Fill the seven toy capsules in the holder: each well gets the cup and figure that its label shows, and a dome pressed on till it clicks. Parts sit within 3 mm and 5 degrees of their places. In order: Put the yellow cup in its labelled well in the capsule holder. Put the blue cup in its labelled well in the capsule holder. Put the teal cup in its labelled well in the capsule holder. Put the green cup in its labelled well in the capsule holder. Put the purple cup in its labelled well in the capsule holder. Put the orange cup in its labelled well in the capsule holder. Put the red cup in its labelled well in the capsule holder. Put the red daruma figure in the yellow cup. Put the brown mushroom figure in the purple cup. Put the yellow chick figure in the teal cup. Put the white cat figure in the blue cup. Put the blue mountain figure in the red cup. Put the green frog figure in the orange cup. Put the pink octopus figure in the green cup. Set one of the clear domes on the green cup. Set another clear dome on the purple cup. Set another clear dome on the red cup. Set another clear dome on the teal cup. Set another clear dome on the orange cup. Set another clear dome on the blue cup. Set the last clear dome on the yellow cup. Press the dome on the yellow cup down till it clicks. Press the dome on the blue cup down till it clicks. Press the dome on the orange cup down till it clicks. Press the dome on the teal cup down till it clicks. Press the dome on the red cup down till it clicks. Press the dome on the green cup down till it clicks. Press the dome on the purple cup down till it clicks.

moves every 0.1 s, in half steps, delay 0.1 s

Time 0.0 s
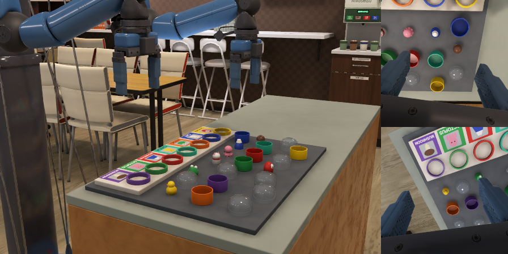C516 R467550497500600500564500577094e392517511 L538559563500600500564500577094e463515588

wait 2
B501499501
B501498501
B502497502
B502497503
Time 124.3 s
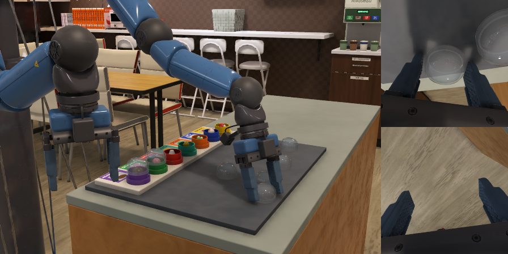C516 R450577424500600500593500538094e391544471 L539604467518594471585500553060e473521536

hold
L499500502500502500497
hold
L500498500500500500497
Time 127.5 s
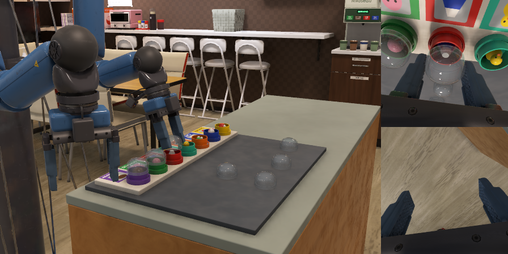C516 R450577424500600500593500538094e391544471 L486591519528594481555500584052e417549590

L500518500
L500520500
L500514500
hold
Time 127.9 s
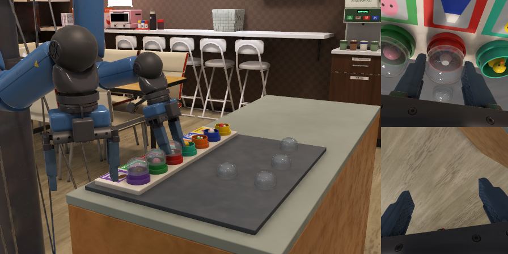C516 R450577424500600500593500538094e391544471 L486595519528594481555500584052e417549590

hold
hold
L500502500500500500511
hold
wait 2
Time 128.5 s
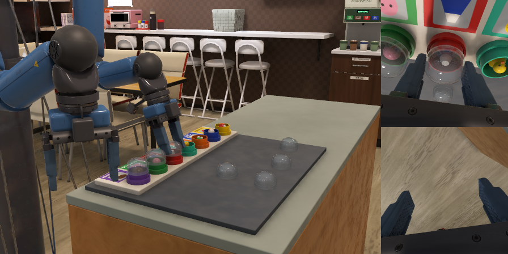C516 R450577424500600500593500538094e391544471 L486595519529594481555500584057e417549590

hold
hold
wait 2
L500476500
L503454499
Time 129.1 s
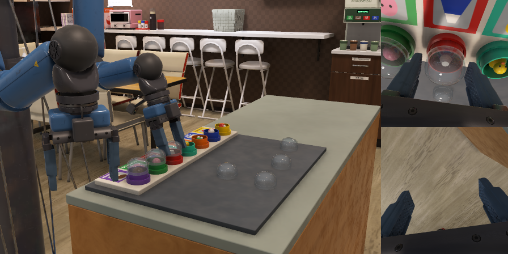C516 R450577424500600500593500538094e391544471 L486595519528594481555500584063e417549590

L523450489504500506500
L545458479509500511500
L564476467511500517500
L577492461513500519500
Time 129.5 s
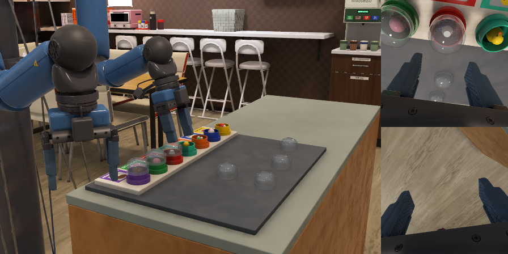C516 R450577424500600500593500538094e391544471 L493585516523596485555500583063e424550583

L583500461513500519500
L582506463513500519500
L575518464513500519500
L569532466511500517500
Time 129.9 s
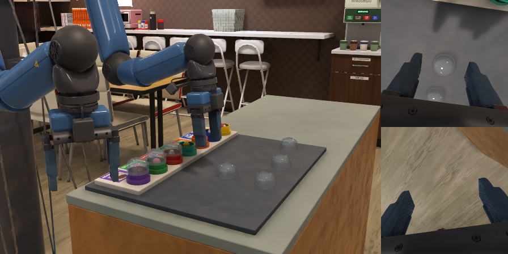C516 R450577424500600500593500538094e391544471 L511586507508600494555500583063e445546564

L546544476509500511500
L525548488504500506500
L510532497
hold
